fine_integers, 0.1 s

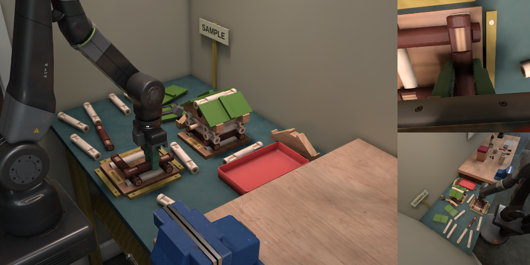R 391 -46 55, 0 0 -100, -7 -100 0, 25. Base. Camera -93 -884 743, 52 67 -52, 79 -62 -1
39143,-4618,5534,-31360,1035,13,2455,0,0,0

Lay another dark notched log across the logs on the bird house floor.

39199,-4616,4725,-31357,1045,14,0,-4,7,-3
